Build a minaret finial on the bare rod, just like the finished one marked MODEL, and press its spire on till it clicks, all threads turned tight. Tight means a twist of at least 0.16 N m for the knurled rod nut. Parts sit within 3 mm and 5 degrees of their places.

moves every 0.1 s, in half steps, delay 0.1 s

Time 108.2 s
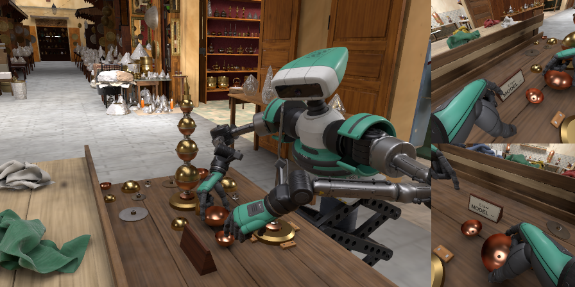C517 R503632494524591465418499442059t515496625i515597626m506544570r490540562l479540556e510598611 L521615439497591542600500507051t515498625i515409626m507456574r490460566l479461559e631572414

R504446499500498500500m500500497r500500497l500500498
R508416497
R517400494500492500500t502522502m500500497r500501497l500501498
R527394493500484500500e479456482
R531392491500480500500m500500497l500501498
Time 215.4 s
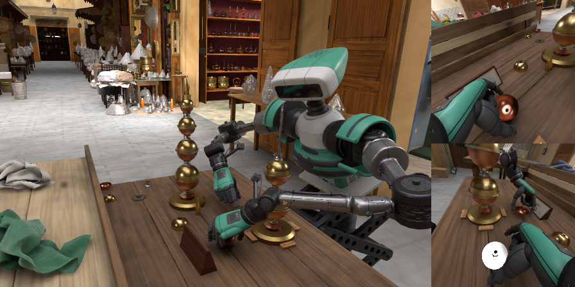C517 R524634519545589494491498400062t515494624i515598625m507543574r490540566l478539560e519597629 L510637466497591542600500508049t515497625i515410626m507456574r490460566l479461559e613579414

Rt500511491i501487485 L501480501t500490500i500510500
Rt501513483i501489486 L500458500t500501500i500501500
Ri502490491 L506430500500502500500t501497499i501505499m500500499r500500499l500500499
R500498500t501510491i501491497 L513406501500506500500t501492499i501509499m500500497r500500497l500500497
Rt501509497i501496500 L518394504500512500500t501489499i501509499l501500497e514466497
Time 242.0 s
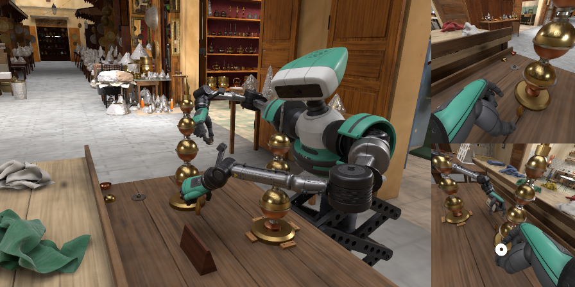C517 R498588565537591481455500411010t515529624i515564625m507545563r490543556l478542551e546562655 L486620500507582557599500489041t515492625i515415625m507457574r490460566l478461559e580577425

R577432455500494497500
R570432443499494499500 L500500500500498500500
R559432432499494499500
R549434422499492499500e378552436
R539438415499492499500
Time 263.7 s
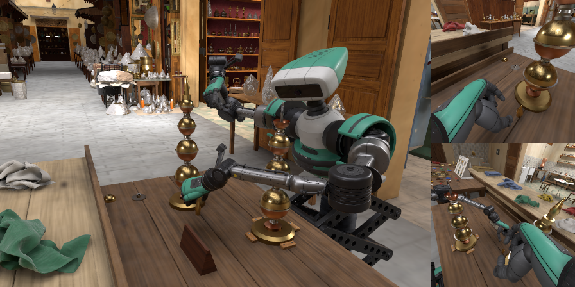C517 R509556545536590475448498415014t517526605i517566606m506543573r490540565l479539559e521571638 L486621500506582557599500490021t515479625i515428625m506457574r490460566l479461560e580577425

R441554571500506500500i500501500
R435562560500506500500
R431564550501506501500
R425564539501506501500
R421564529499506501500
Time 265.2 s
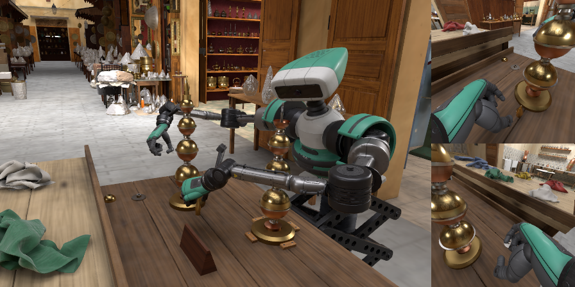C517 R449607560533589469435498424017t517524606i517569607m506543574r490540566l479539560e519583635 L486621500506582557599500490021t515479625i515428625m506457574r490460566l479461560e580577425

R435572455500506503500
R437572455500506503500
R439570457500506503500
R444562460500506503500
R459546468500506503500
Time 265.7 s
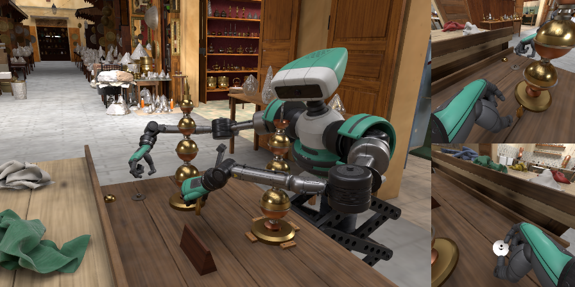C517 R431627549531589467431497428017t517524606i517569607m506543574r490540566l479539560e509591615 L486621500506582557599500490021t515479625i515428625m506457574r490460566l479461560e580577425

R471528478
R487510487
R497500494
R500498500500502500500
hold
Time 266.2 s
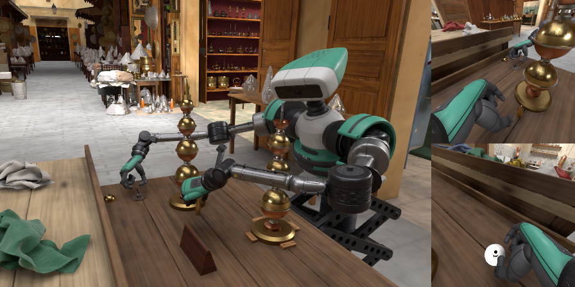C517 R424634544530589466429497429017t517524606i517569607m506543574r490540566l479539560e505592605 L486621500506582557599500490021t515479625i515428625m506457574r490460566l479461560e580577425

hold
R503506494
R506518491
R510530487
R513536487
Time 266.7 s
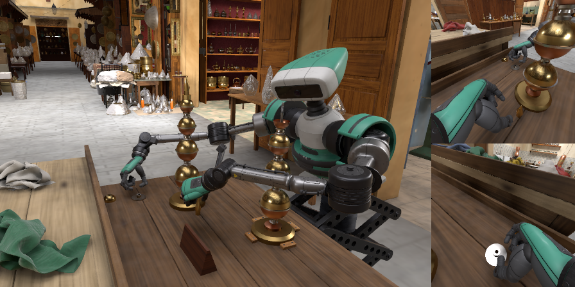C517 R425636543530589466429497430017t517524606i517569607m506543574r490540566l479539560e506593605 L486621500506582557599500490021t515479625i515428625m506457574r490460566l479461560e580577425

R513534487
R510524490
R506512494
hold
hold
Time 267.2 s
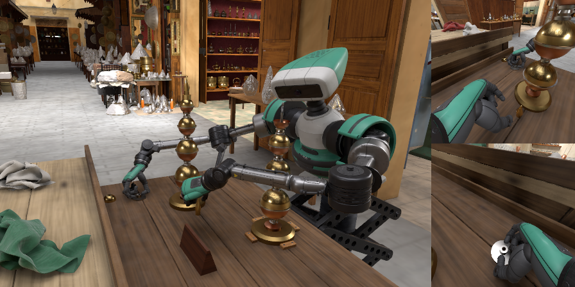C517 R427643540530589466429497430016t517525606i517569607m506543574r490540566l479539560e507597605 L486620500506582557599500490021t515479625i515428625m506457574r490460566l479461560e580577425

Rt500502501i500497500
Rt500507501i501492500
Ri500496500
Rt500503500i501498499m500500499r500500499l500500499
R500506500t500505498i501495497m500500497r500500497l500500497
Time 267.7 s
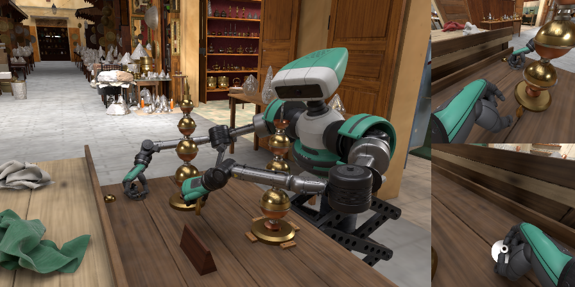C517 R427643540530589466429497430008t518530606i518564608m506543574r490540566l479539560e507597605 L486621500506582557599500490021t515479625i515428625m506457574r490460566l479461560e580577425

Rt500508497i502491496l501500497
Rm500500497r500500497
Rt500509497i501492497m500500497r500500497l501501498
Rm500500497l501500498
Rt500509497i501491497m500500497r500500497l500500498
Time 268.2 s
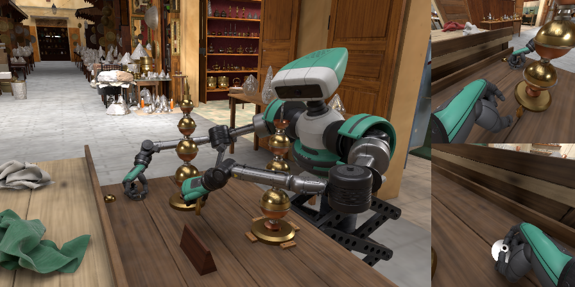C517 R427643540530589466429497430005t519533605i518561606m506543569r490540561l479540555e507597605 L486620500506582557599500490021t515479625i515428625m506457574r490460566l479461560e580577425

Rm500500497r500500497l500500498
Ri502491496m500500497l500500498
R500504500
R500492500m500500497r500501498l500501498
R501476499e497484506
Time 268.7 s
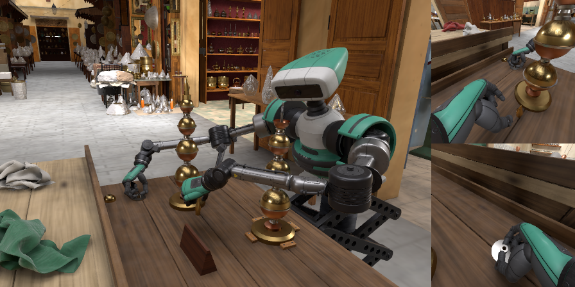C517 R427643540530589466429497430004t518533606i519561607m506544565r490540558l479540553e507597605 L486621500506582557599500490021t515479625i515428625m506457574r490460566l479461560e580577425

R503454497i501491496m500501498e496478513
R506436497t500505498i500494498r500501499l500501499
R511426491501498499500t501506497m500501499
R515416484500494500500t501508496i501492496r499501499
R520412480500492500500t502509496i502491495r499502499
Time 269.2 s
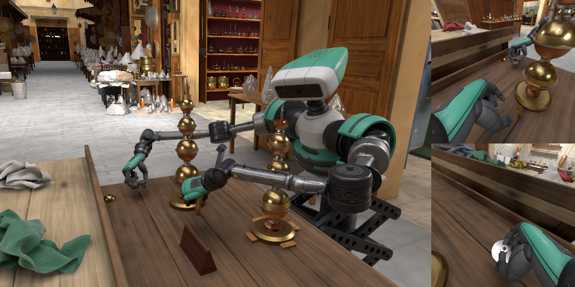C517 R429628539530589466429497429005t518533606i518561608m506545563r490541557l478541551e506592608 L486621500506582557599500490021t515479625i515428625m506457574r490460566l479461560e580577425

R522410477500490500500t501510496i502490495
R525408474500490500500t501510495
R525410474500490500500t501511495i502489494
R525410474499490499500e490462490
R525410474500490497500
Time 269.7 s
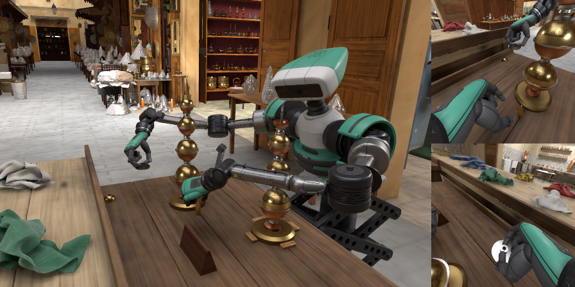C517 R435605533532589469436497423005t517533606i518561608m506545562r490543556l478542551e504585608 L486621500506582557599500490021t515479625i515428625m506457574r490460566l479461560e580577425

R527410476501490499500
R527410473500488500500
R525408474500488500500
R525410474500490500500
R525410474500490500500
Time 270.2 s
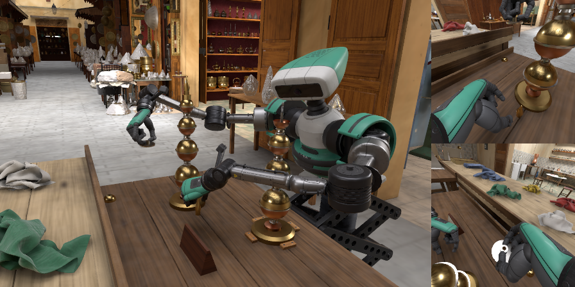C517 R442581526536589473443498418005t517533606i518561608m506545562r490543556l478542551e502575602 L486621500506582557599500490021t515479625i515428625m506457574r490460566l479461560e580577425

R525410474500490500500
R525410474500490500500
R525410474500490500500
R528410474500490500500e505436458
R532412473500490500500
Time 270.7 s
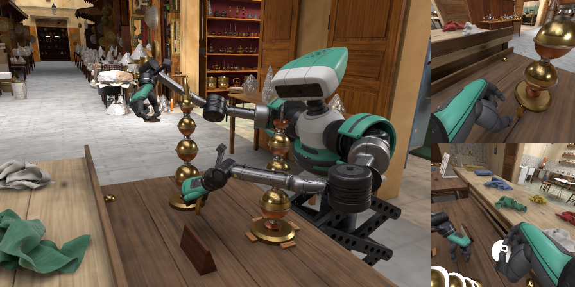C517 R450555518538589477452498412005t517533606i518561608m506545562r490543556l478542551e501558589 L486621500506582557599500490021t515479625i515428625m506457574r490460566l479461560e580577425

R537416471500490500500
R544420470500490500500
R553428468500490500500
R562438465500490500500
R570450465500488500500
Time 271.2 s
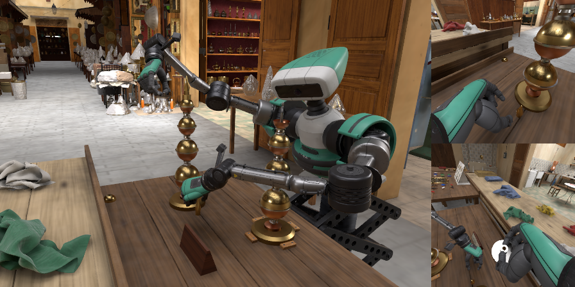C517 R461536511540589480459498409005t517533606i518561608m506545562r490543556l478542551e504547581 L486621500506582557599500490021t515479625i515428625m506457574r490460566l479461560e580577425

R579460465500490500500t503511495
R585474465500490500500e497506511
R586486467500490500500e496514510
R587496468500490500500e493520504
R590500468499490499500e493520504
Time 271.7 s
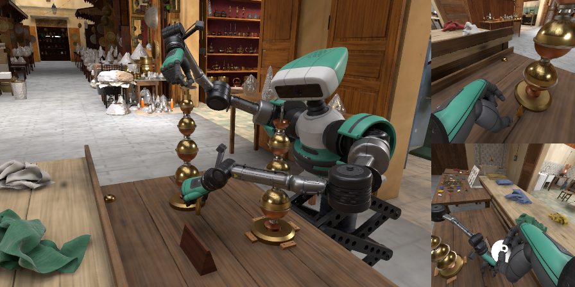C517 R483529502541590485468498405005t519533606i518561608m506545562r490543556l478542551e504546580 L486620500506582557599500490021t515479625i515428625m506457574r490460566l479461560e580577425

R590504468500490497500
R590502468501490499500
R590504468500488500500
R590504468499488499500
R590504468499490499500
